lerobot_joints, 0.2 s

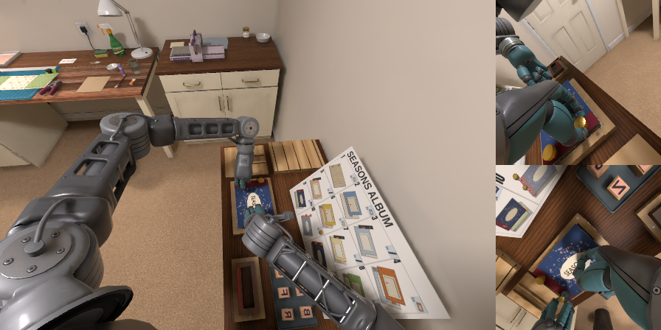R joints 63 2 -95 98 37 -59 -137, 408 253 79, 47 84 -26, -12 -24 -96, 0, tips 33 78 94, 29 110 121, 5 40 64, -10 37 58. L joints 65 61 -83 82 114 -90 -119, 450 355 32, 1 -1 -100, 72 70 0, 16, tips 16 -31 124, 24 -63 125, 6 -62 125, -10 -41 57. Torso joints 436. Base. Head 48 55. Camera 209 54 686, 39 43 -81, 74 -67 0
{"right_j1.pos": 63.1, "right_j2.pos": 2.3, "right_j3.pos": -94.6, "right_j4.pos": 97.5, "right_j5.pos": 37.4, "right_j6.pos": -59.1, "right_j7.pos": -137.2, "right_grip.pos": 0, "right_thumb_x.pos": 32.8, "right_thumb_y.pos": 78.2, "right_thumb_z.pos": 94.1, "right_index_x.pos": 28.6, "right_index_y.pos": 109.5, "right_index_z.pos": 121.2, "right_middle_x.pos": 5.4, "right_middle_y.pos": 40.4, "right_middle_z.pos": 64.3, "right_ring_x.pos": -10.3, "right_ring_y.pos": 37.5, "right_ring_z.pos": 58.5, "left_j1.pos": 65.1, "left_j2.pos": 60.5, "left_j3.pos": -83.0, "left_j4.pos": 81.7, "left_j5.pos": 113.6, "left_j6.pos": -90.3, "left_j7.pos": -119.1, "left_grip.pos": 16, "left_thumb_x.pos": 15.7, "left_thumb_y.pos": -31.4, "left_thumb_z.pos": 124.1, "left_index_x.pos": 23.5, "left_index_y.pos": -62.7, "left_index_z.pos": 125.5, "left_middle_x.pos": 5.7, "left_middle_y.pos": -61.6, "left_middle_z.pos": 124.6, "left_ring_x.pos": -10.1, "left_ring_y.pos": -41.4, "left_ring_z.pos": 57.2, "t1.pos": 435.7, "forward.pos": 0.0, "left.pos": 0.0, "turn_left.pos": 0.0, "pan.pos": 47.6, "tilt.pos": 54.6}

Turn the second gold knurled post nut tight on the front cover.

{"right_j1.pos": 62.6, "right_j2.pos": 2.4, "right_j3.pos": -94.9, "right_j4.pos": 97.2, "right_j5.pos": 37.0, "right_j6.pos": -58.4, "right_j7.pos": -137.1, "right_grip.pos": 0, "right_thumb_x.pos": 32.8, "right_thumb_y.pos": 78.1, "right_thumb_z.pos": 94.0, "right_index_x.pos": 29.6, "right_index_y.pos": 122.5, "right_index_z.pos": 115.2, "right_middle_x.pos": 5.3, "right_middle_y.pos": 40.8, "right_middle_z.pos": 64.0, "right_ring_x.pos": -9.9, "right_ring_y.pos": 37.5, "right_ring_z.pos": 59.0, "left_j1.pos": 69.1, "left_j2.pos": 54.0, "left_j3.pos": -87.7, "left_j4.pos": 80.0, "left_j5.pos": 104.1, "left_j6.pos": -101.9, "left_j7.pos": -139.8, "left_grip.pos": 1, "left_thumb_x.pos": 15.7, "left_thumb_y.pos": -37.4, "left_thumb_z.pos": 122.1, "left_index_x.pos": 23.5, "left_index_y.pos": -59.7, "left_index_z.pos": 124.5, "left_middle_x.pos": 5.7, "left_middle_y.pos": -59.6, "left_middle_z.pos": 123.6, "left_ring_x.pos": -10.1, "left_ring_y.pos": -42.0, "left_ring_z.pos": 55.9, "t1.pos": 436.5, "forward.pos": 0.1, "left.pos": 0.0, "turn_left.pos": 0.0, "pan.pos": 47.6, "tilt.pos": 54.6}
